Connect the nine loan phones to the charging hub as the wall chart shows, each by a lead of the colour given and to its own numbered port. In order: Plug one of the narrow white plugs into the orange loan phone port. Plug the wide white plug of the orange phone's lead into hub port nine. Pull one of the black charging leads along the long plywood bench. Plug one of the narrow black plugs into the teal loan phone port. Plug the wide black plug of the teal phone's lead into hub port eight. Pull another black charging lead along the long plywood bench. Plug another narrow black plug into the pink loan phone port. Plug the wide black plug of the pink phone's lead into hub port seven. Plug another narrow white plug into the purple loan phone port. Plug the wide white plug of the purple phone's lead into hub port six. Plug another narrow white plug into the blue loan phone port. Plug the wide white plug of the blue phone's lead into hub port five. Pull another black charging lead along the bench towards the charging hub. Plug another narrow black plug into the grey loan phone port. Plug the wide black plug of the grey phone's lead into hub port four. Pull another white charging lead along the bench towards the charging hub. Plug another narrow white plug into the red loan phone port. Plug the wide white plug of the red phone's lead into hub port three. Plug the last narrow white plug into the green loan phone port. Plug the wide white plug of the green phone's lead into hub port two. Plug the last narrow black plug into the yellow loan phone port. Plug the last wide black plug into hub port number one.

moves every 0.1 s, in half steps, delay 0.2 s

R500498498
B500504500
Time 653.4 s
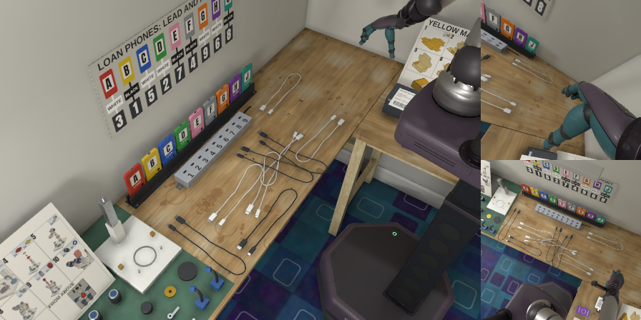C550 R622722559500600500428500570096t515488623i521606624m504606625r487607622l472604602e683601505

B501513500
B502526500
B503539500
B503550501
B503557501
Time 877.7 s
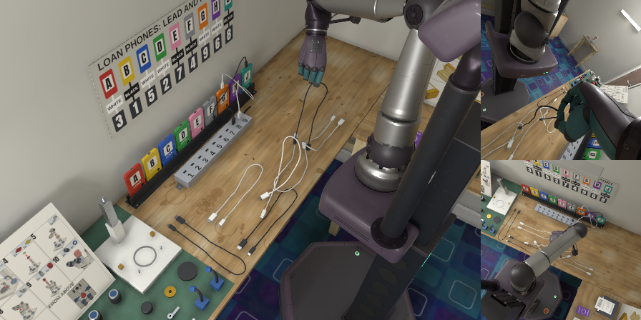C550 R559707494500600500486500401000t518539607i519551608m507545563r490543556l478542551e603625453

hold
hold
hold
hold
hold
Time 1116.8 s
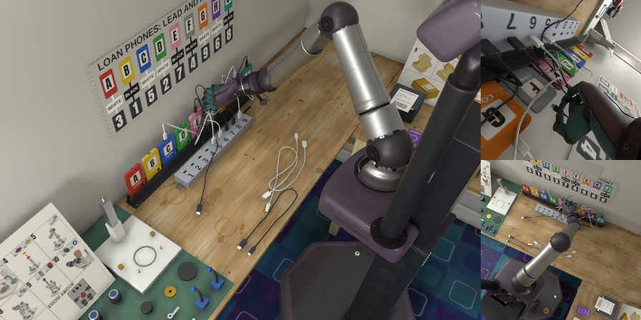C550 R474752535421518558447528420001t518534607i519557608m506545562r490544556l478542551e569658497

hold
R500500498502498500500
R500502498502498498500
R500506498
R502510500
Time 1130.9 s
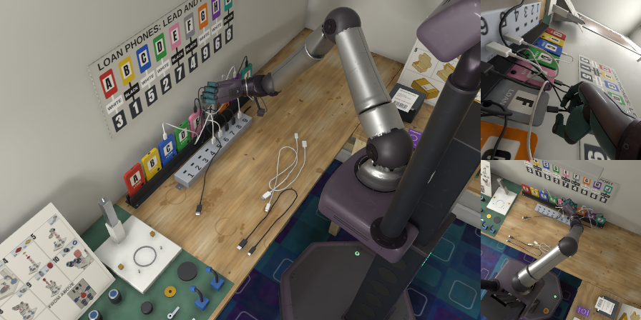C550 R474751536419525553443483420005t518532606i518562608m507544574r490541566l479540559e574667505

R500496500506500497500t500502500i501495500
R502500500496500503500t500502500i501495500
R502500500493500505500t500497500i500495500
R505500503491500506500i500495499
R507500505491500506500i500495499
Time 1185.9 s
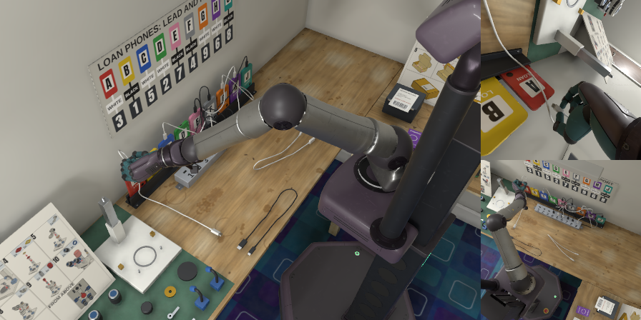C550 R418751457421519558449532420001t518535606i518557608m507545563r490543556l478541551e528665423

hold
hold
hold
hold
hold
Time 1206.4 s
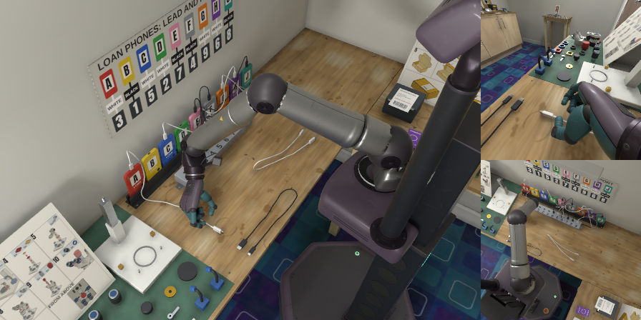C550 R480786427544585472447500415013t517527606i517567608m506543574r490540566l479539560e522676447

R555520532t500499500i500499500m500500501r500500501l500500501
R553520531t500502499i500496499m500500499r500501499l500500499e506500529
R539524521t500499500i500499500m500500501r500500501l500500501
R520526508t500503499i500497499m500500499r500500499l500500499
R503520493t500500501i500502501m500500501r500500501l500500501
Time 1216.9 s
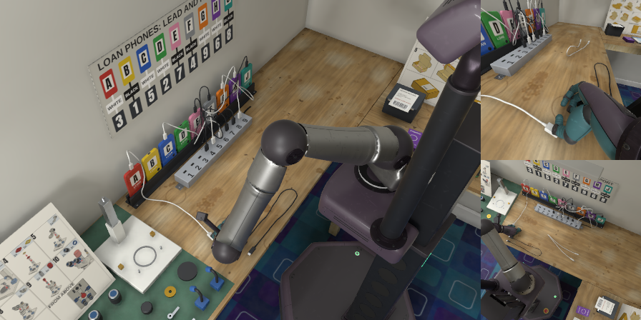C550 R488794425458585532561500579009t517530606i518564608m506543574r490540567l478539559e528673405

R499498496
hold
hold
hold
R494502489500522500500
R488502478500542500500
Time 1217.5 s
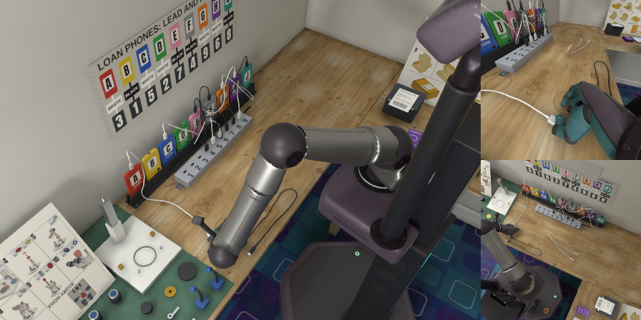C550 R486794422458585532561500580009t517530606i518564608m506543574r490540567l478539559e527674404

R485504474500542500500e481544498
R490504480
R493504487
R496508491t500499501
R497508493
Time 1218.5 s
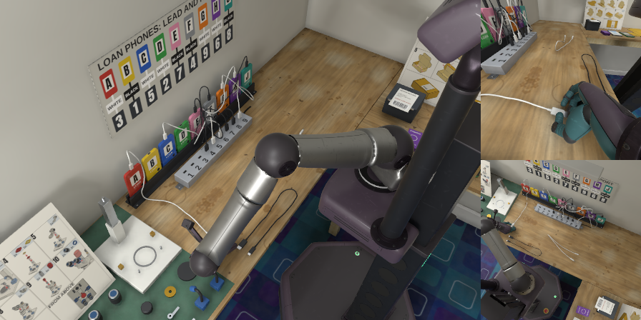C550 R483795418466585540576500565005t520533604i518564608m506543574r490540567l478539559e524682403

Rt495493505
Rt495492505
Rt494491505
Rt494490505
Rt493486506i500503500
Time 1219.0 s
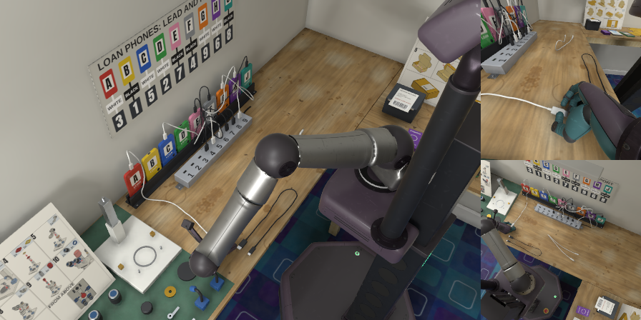C550 R483795418466585540576500565005t520533604i518564608m506543574r490540567l478539559e524682403

R504506499t493485506
R506502499500494500500t493486505
R512488498500488500500t499497501
R517478491500482500500t499500500
R520468488500478500500t501503499
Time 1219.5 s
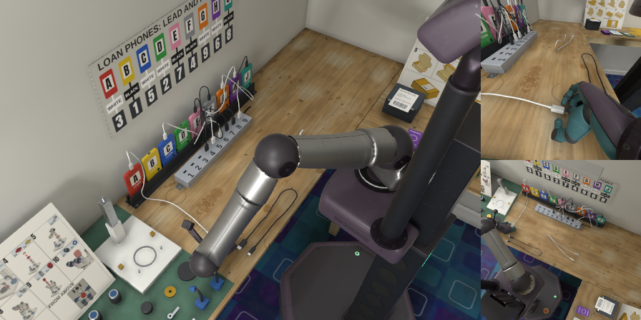C550 R483796418465585540575500566018t515522608i518567608m506544575r490540567l478539559e524682403

R522462488500476500500t502505498
R522462490500476500500t502504498
R519468490500480500500t502503499
R513480493
R507490497502494500500
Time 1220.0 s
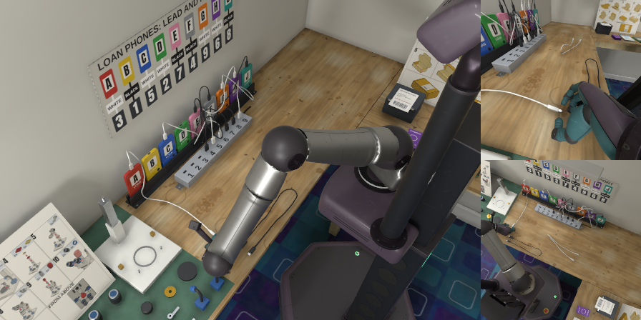C550 R486790415460585534565500576015t516525607i518567608m506544575r490540567l478539559e529674402

hold
hold
hold
R496508519500514500500
R490518532500526500500
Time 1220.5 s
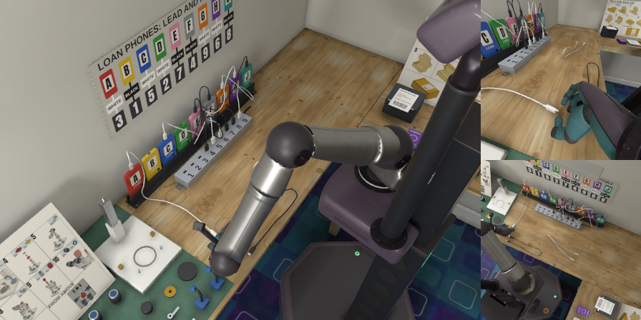C550 R487788414459585532561499580014t517526607i518567608m506544575r490540567l478539559e530671401

R487528537500526500500
R489532527
R493530516
R497528507
R500524502
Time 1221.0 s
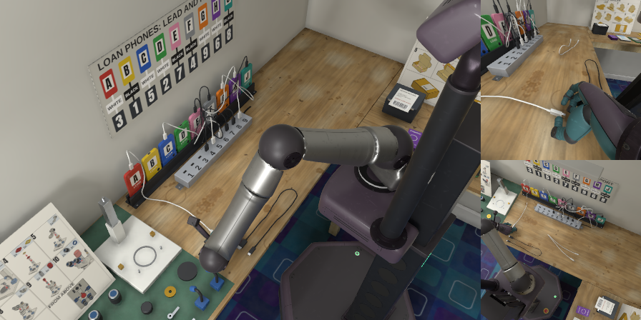C550 R485792420463585537570499571014t517526607i518567608m506544575r490540567l478539559e527676404

R502518500e498516490
R502510500
hold
hold
Ri499500500
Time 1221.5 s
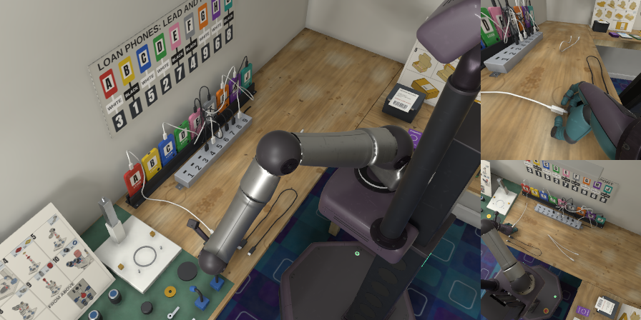C550 R485796420463585537570499571014t518526606i518567608m506544575r490540567l478539559e525680403

Ri499501499
Rt499500500
Rt500505500i501495500
Ri501496500
Ri500495500
R502502502500500500500i500495500
hold
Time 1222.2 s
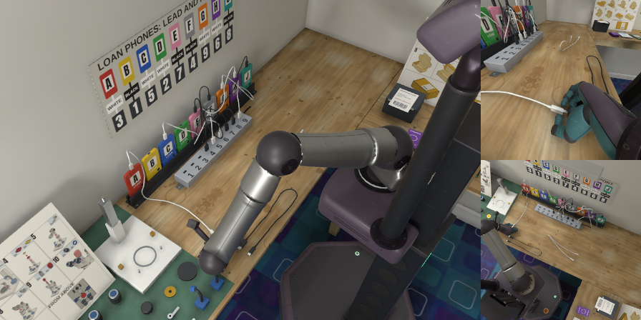C550 R485797420463585537570500571009t518530606i518564608m506544575r490540567l478539559e525680403

Rt499502500i500495500
Rt499503500i500495500
Rt499503500
Rt499503500i500495500
Rt499503500i500496500
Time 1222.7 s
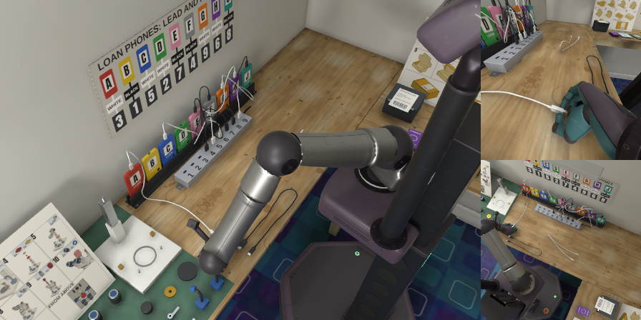C550 R485797420463585537570500571002t518533606i518557608m506544575r490540567l478539559e525680403

Rt499502500i500495500
Rt500505497i501495497m500500499r500500498l501500499
Rt501512493i502489492m500500497r500500497l501500497
Rt502517489i504485488r500500497
R502498502i503485489m500500497r500500497l500500497
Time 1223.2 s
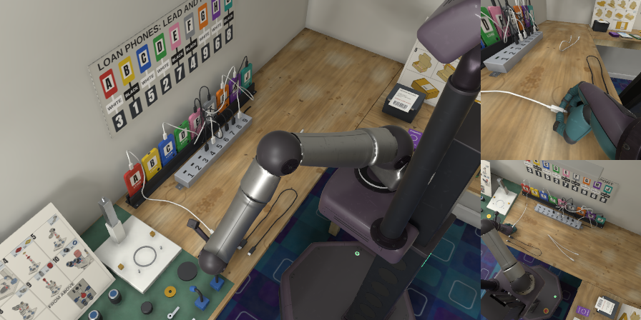C550 R485797420463585537570500571000t518535606i519554608m506543574r490540566l479539559e525680403

R502492502t501518490i502483489m500500497r500500497
R502484502t502518490m500500497r500500497l500500498
R502476502t502514492i503487491m500500497r500500497l501501498
R502466502t502510495i502491494m500500497r500500497l501501498
R502458500t501508496i501492495m500500497l500501498
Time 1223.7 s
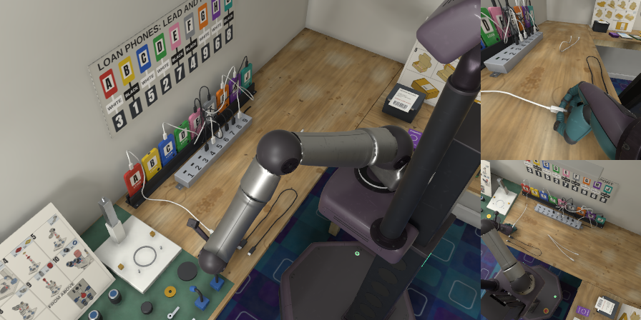C550 R485796420463585537570500571000t518535606i519554608m506544569r490540561l479540555e526679403

R502460500i501492495m500500497r500501497l500500498
Rm500500497l500500498
hold
hold
Rm500501499r499502499l500501499
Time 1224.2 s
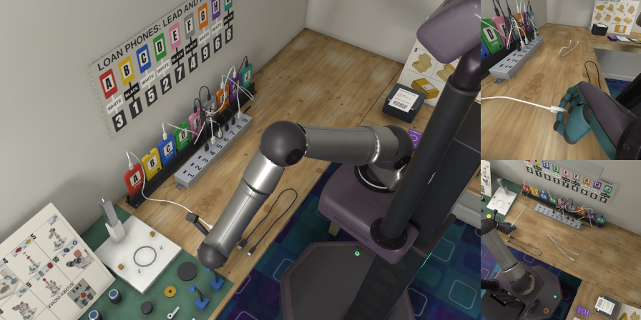C550 R485789420463585537570500571000t518535606i520554608m506544564r490541557l479541552e527674405

hold
R502500502
R503506507
R503514516
R504524520
R504530520
R505530515
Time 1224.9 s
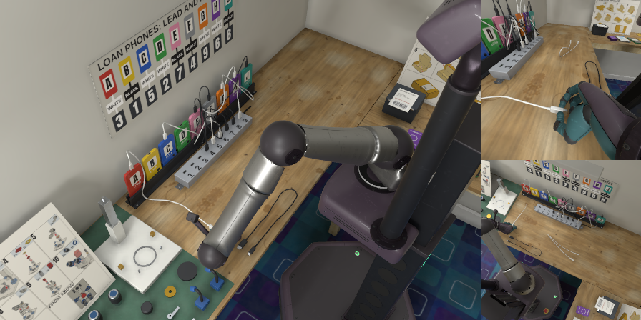C550 R485790421463585537570499571000t518535606i520554608m506545563r490542556l478542551e527674405

R504526511
hold
R503508504t502508496i500492494r500501500
hold
hold
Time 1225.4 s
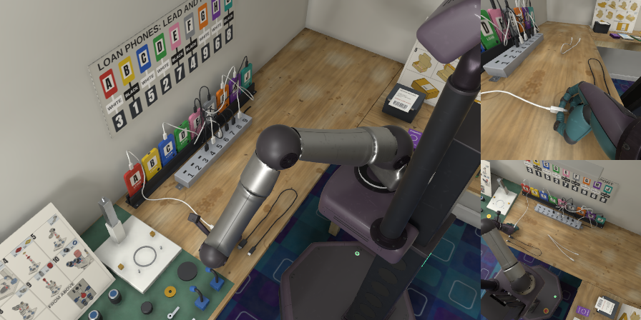C550 R486796424463585537570499571000t518535606i520554608m506545563r490542556l478542551e525678406

hold
hold
Rt501504498i501496497
Rt499500500i500499500
Rt500498500i500502500
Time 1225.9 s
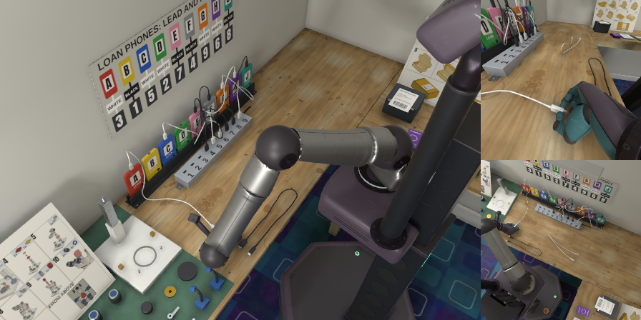C550 R485796424463585537570500571000t518535606i519554608m506545563r490543556l478542551e525678406

Rt500495501i499504500
Rt499489500i498513499m500500502r500499502l500499501
Ri498513499m500500506r500500504l500498505
Rt499497500i499508500r500499504l500499504
Rm500500506r500498506l501498504
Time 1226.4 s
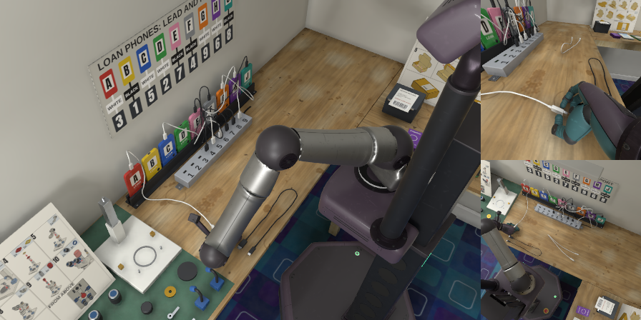C550 R485796424463585537570500571011t518527607i518563608m506545564r490542557l478541551e525678406

Rt500502500m500499505r500498505l501499504
Rm500499505r500499504l501499504
hold
Rr500500502
Rl500500501
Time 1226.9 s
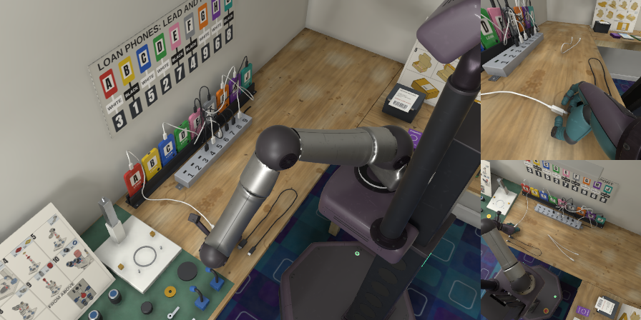C550 R485796424463585537570500571014t517526606i517568608m506543574r490540565l479539559e525678406

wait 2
R502490502
R505484503
R508482509
R512488512e508486498
R517492515
R519496517
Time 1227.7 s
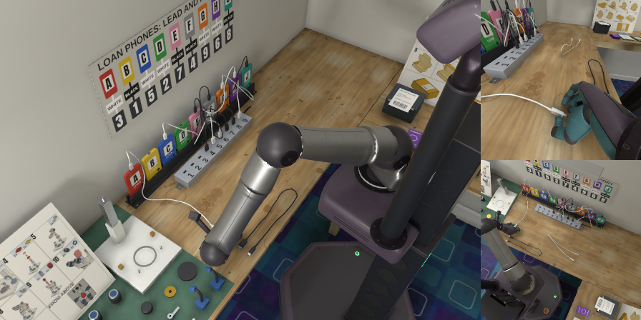C550 R486794425463585537570500571014t517526606i517568608m506543574r490540566l479539559e526676406

R522498518
R520500519
R512492512
R502482502
R495470493
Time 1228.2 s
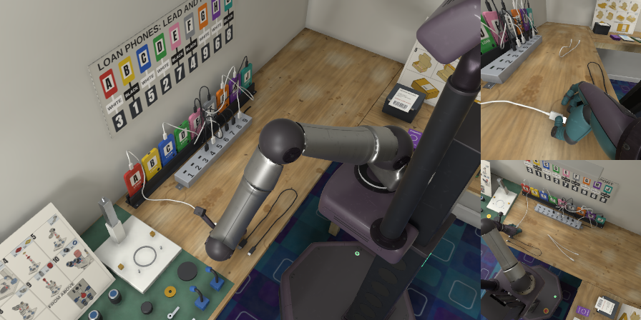C550 R490794428463585537570499571014t517526606i517568608m506543574r490540566l479539559e527674407

R492462489
R494454491
R495450493
R499462496
R500478498
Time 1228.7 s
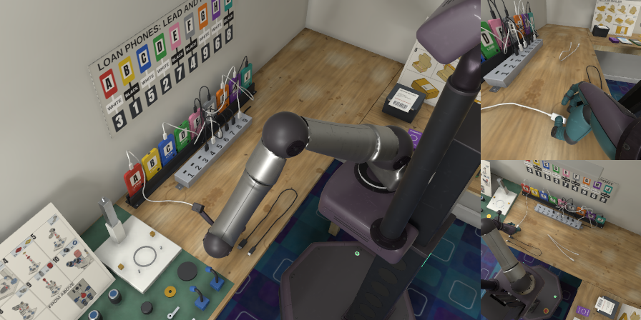C550 R488787427463585537570500571014t517526606i517568608m506543574r490540566l479539559e528670408

R502492500
hold
hold
hold
hold
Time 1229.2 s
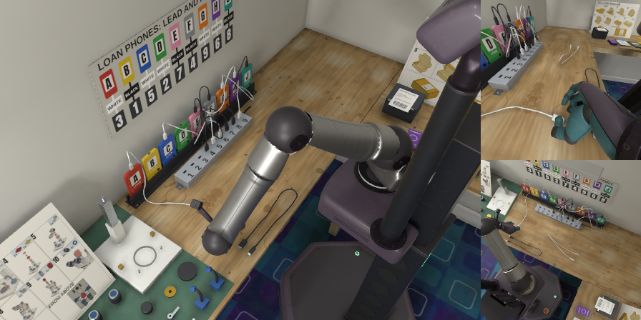C550 R488783426463585537570500571014t517526606i517568608m506543574r490540566l479539559e530667409

R501492504500480500500
R499486506500458500500e524468489
R498482509500438500500e536454487
R498482509500428502500
R496484509500422500500
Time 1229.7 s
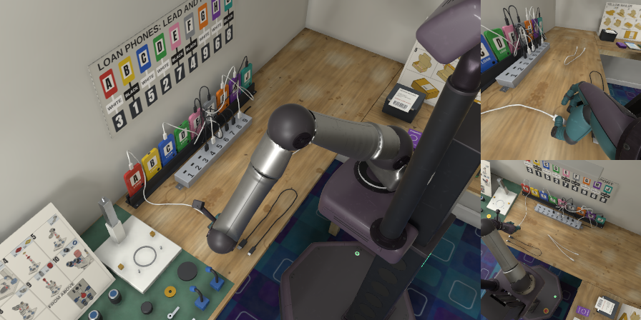C550 R487782427459585532560499580014t517526606i517568608m506543574r490540566l479539559e531665408

R496486509500420500500
R496490509500420500500
R498492511500420500500
R498494511500420500500
R498494511500420500500
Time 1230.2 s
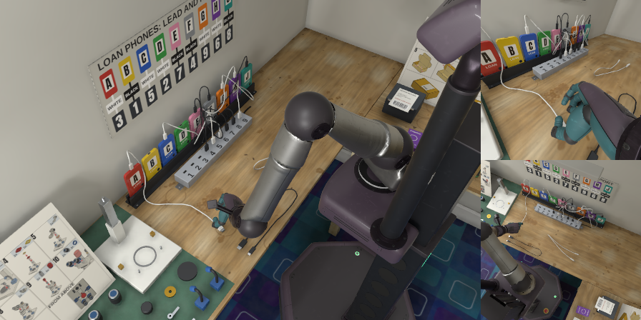C550 R485780428448585506510499600014t517526606i517568608m506543574r490540566l479539559e539656407

R498496511500420498500
R498498509500420498500
R498500509498418498500
R495500507498418500500
R493498507496418503500
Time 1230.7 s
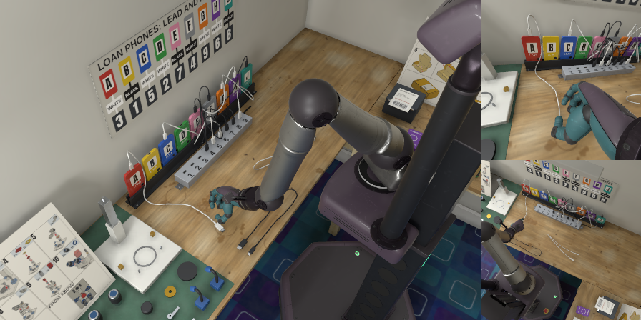C550 R484779429454586477455499589014t517526606i517568608m506543574r490540566l479539559e541651412

R493500505498418502500
R491500506498418502500
R491502506498418502500
R491502508496418503500e506518639
R490504510496418503500
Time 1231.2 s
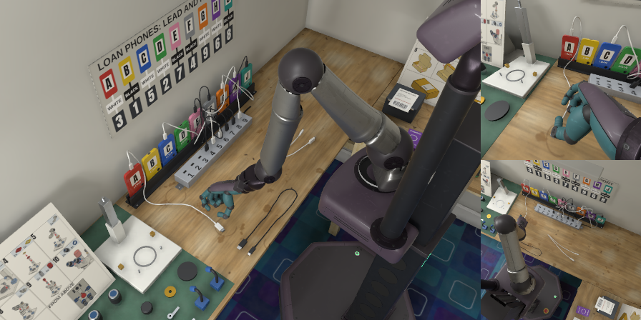C550 R483780429474586455414500551014t517526606i517568608m506543574r490540566l479539559e537651437

R490504510498420502500e508532619
R488506512500422502500e496532574
R490508510500422502500e482536534
R491510508500420500500e469542506
R495514507500418500500
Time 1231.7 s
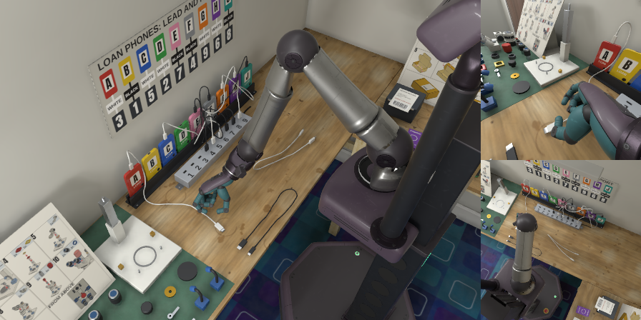C550 R482781430501585448400500497014t517526606i517568608m506543574r490540566l479539559e538655461

R497514507500418498500
R497518507500422498500
R499518506500426498500
R501516504500446500500
R503508504
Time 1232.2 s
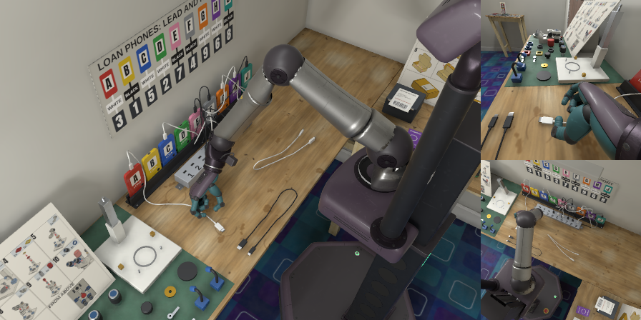C550 R481784431529585456417499444014t517526606i517568608m506543574r490540566l479539559e531665460

R502502502500488500500
hold
hold
hold
R518516486500506500500
